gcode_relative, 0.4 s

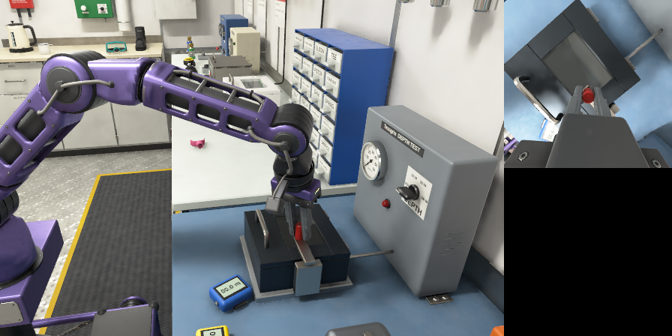R 640 -143 116, 18 19 -96, 71 -71 0, 18. Camera 433 -722 567, 17 88 -45, 98 -19 0

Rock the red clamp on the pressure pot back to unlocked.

G91 G1 X13.6 Y-1.9 Z0.2 A0.1 B0.2 C-2.2 S12.5
